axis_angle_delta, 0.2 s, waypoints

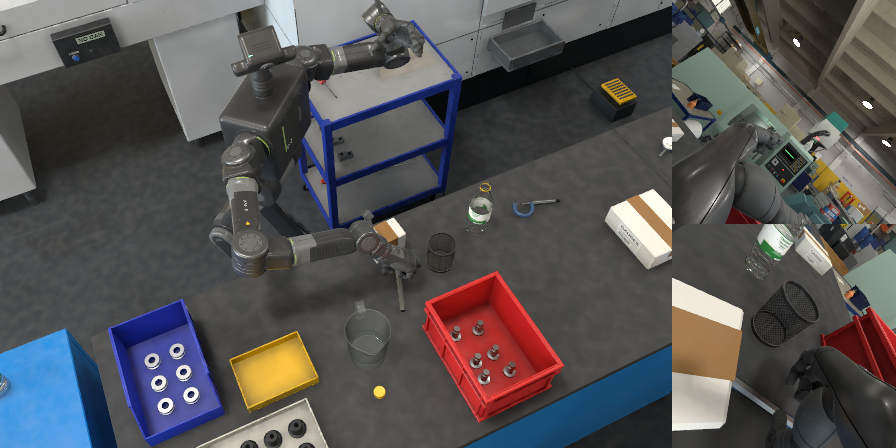R 513 -293 40, 4 -10 -99, 91 41 0, 18, tips 17 24 106, 17 70 108, 6 44 75, -10 40 66, -21 39 60. L 359 91 524, 7 -99 9, -96 -9 -25, 96, tips 15 12 123, 21 -106 124, 4 -106 125, -13 -107 122, -28 -104 102. Camera 752 -1236 1641, -24 53 -81, 93 36 -5

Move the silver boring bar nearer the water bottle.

right position: 0.0 0.0 -1.8; rotation: 0.28 -0.92 -0.27 0.1; gripper: 1.9; thumb: 0.0 -0.1 0.0; index: 0.0 0.0 0.0; middle: 0.0 0.0 0.0; ring: -0.1 0.0 0.0; little: 0.0 0.0 0.0
left position: 0.0 0.0 0.0; rotation: -0.59 -0.79 -0.13 0.1
